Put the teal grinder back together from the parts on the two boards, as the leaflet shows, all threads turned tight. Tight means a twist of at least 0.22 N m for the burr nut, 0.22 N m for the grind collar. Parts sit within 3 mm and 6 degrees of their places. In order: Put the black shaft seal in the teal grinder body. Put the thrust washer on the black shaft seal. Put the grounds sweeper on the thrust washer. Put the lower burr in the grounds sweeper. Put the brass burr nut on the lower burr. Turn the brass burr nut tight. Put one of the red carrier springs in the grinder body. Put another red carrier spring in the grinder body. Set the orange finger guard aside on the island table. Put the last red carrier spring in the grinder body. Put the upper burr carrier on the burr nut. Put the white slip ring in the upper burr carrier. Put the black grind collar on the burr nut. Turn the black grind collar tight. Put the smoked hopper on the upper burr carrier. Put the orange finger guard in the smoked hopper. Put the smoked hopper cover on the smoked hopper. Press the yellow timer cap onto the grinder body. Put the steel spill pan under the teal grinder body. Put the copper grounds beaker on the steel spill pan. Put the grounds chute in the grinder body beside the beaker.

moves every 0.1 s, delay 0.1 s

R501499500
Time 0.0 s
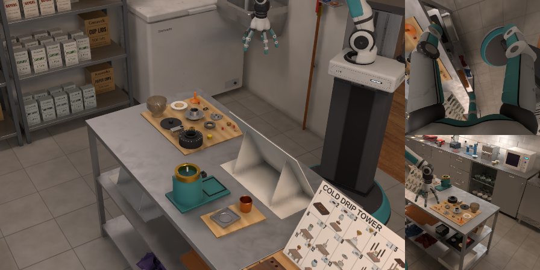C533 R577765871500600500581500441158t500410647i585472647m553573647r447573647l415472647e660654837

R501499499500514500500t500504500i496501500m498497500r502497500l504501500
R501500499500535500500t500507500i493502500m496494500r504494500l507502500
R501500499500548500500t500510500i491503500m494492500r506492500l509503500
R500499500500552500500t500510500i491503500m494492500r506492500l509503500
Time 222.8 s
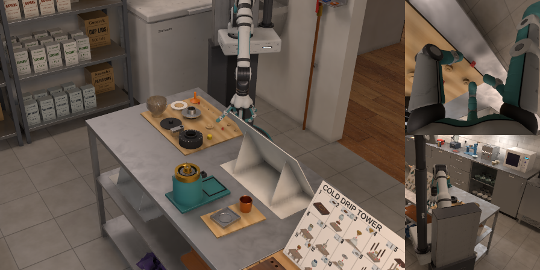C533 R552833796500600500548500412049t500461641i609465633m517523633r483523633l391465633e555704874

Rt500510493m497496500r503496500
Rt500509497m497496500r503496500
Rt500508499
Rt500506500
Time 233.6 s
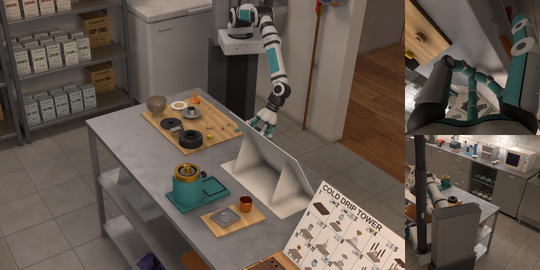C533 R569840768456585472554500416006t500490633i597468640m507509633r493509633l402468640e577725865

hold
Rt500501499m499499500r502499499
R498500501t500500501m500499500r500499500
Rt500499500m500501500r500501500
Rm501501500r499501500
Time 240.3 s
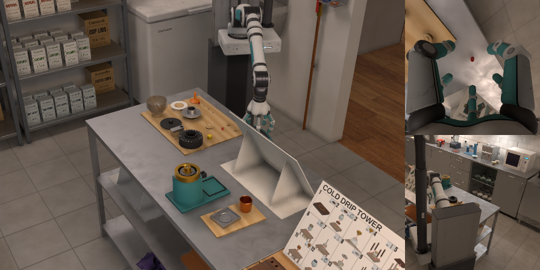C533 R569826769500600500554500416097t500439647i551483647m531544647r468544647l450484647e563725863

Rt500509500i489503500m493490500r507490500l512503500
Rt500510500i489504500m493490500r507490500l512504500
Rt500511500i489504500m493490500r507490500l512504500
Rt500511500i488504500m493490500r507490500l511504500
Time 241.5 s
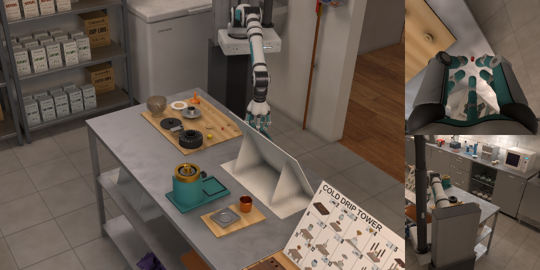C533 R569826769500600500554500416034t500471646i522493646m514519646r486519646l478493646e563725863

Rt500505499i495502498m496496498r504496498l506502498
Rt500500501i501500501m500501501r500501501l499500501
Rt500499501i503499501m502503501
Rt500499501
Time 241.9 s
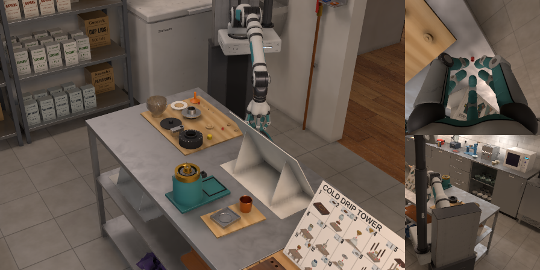C533 R569826769500600500554500416028t500476646i520494645m512517645r488517645l480493645e563725863

R499500501t500502500i499500500m500499500r500499500l501500500
R500505501t500505500i496502500m498496500r503496500l505502500
R500511501t500505500
R500516501t500501500i499500500m499500500r501499500l501500500
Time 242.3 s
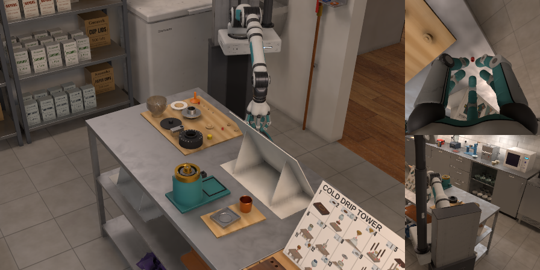C533 R569827769500600500554500416030t500477647i521493646m514518646r487518647l478493646e563726863

R499517501t500504498i494502497m496496497r504495497l505502497
R499516501t500502500i499500500m499499500r500499500l501500500
R499513501t500502499i498501499m499498499r502497499l503501499
R500509501t500504498i495502498m497496498r503495497l505502498
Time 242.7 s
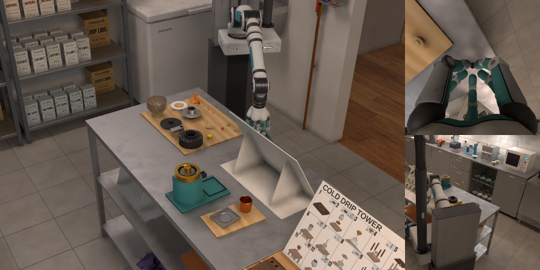C533 R569835769500600500554500416020t500481646i517495645m511515645r490514645l483494645e563730862

R500506501t500500501i501500501m500500501r499501501l499500501
Rt500499501
R499500501
Rt500501501i500500501m500500501r500500501l500500501
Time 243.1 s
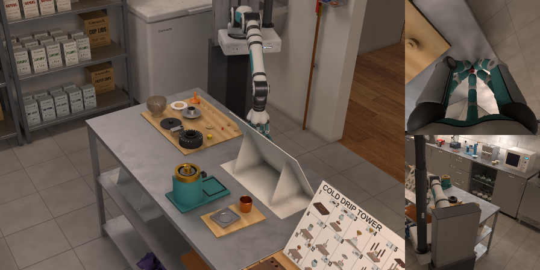C533 R569838769500600500554500416019t500482646i517495646m510514646r490514646l483495646e563732861

Rt500505500i496501500m498497500r503496500l504501500
Ri495501500m497496500l505501500
Rt500506500i495501500m497496500r504495500l505502500
Rt500505500i495502500m497496500r503495500l505502500
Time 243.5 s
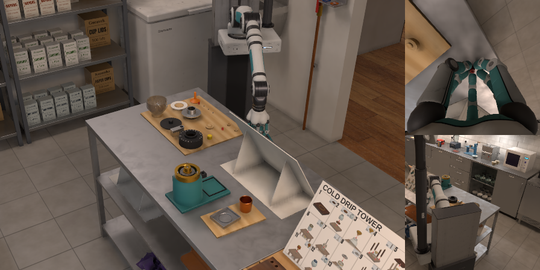C533 R569838769500600500554500416015t500485647i515495647m509513647r491512647l485495647e563732861

Rt500505500i495502500m497496500r503495500l505502500
Rt500506500i494502500m497495500r504495500l506502500
Rt500501499i499500499m500499499r501499498l507502500
Rt500504498i495502497m497496497r504495496l505501497
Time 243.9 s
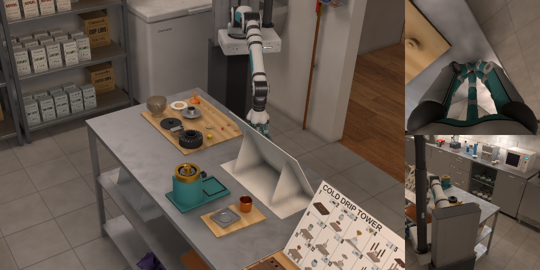C533 R569838769500600500554500416007t500489648i512496648m507510648r493509649l489497648e563732861

Rt500507495i490503494m494492494r507491493l509503493
Rt500510494i485505491m491488491r509487491l512504490
Rt500510494m491488491l513504491
hold
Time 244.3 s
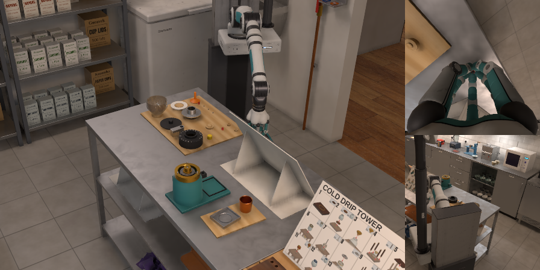C533 R569838769500600500554500416006t500490647i511496647m507510647r494509647l490497647e563732861

Rm492489492l512504493
hold
hold
R499493501
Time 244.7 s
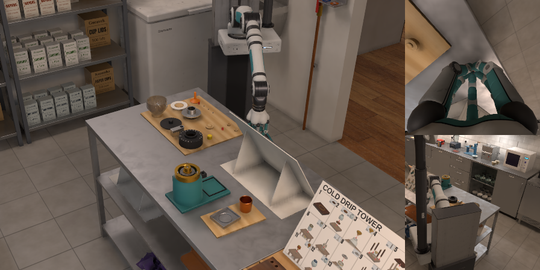C533 R569838769500600500554500416005t500491647i510496647m507510647r493508647l490497647e563732861

R500486501
R502476502500498500500
R506469504500494501500
R514457507500488502500
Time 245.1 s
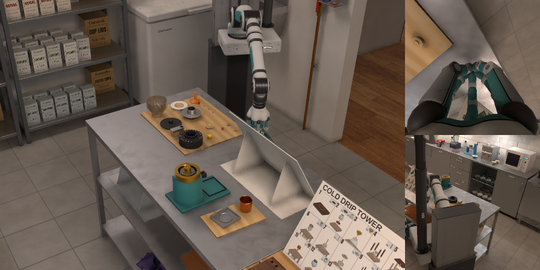C533 R570833769500600500555500417005t500491647i510496647m507510647r493508647l490497647e563728862

R522449511501483503500
R528443512500477505500i487506492m491489492r510489492l513503493
R531443514500474505500
R530446515500476505500
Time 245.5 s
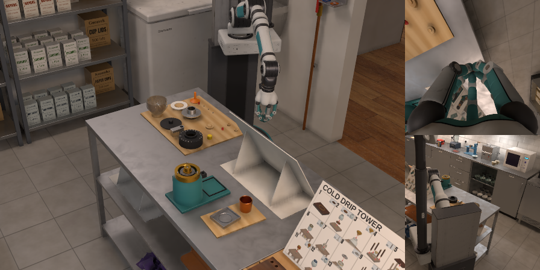C533 R578812773495600499574503433005t500491647i510497647m507510647r493508647l490497647e569714869

R527452513500479504500
R523460510500485503500
R517469508500490502500
R510478506500495501500
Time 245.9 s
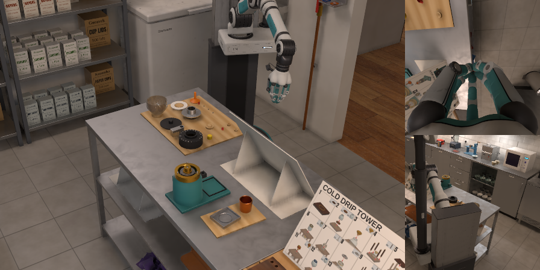C533 R591791778489599496591508459005t500491647i511497647m507510647r493509648l491497647e574703877

R505486504500498500500
R502493502
hold
hold
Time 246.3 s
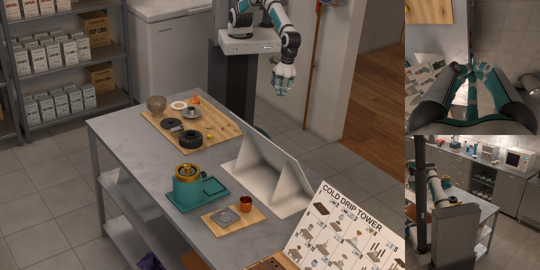C533 R594784779489599495593509464005t500491647i511497647m507510647r493509648l491497647e576700879

hold
B497497505
B492493514
Rm492488492r511489491l512504492 B486488524
B481483533
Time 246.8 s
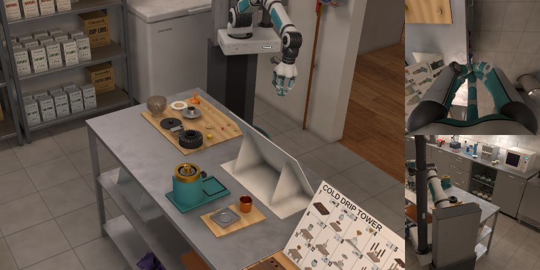C533 R596785781489599496594509466005t500491647i511497647m507510647r493509648l491497647e576700881

B476478543
B471474551
B467470558
B464466565
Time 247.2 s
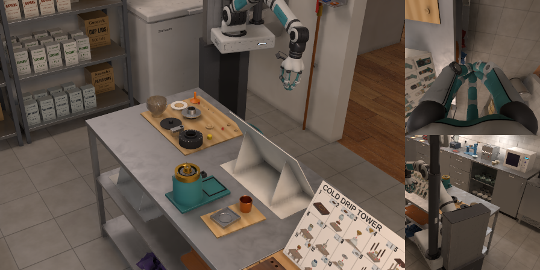C533 R607784796489599494597509478005t500491647i511497647m507510647r494509647l491497647e575700892

B462463571
B460461575
B458460577
B457458579
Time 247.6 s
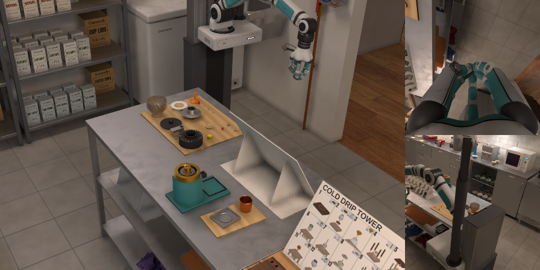C533 R622784824491599492600509499005t500491647i511497647m507510647r494509647l491497647e570700911

B457458580
B457458580
B458460577
B460462574
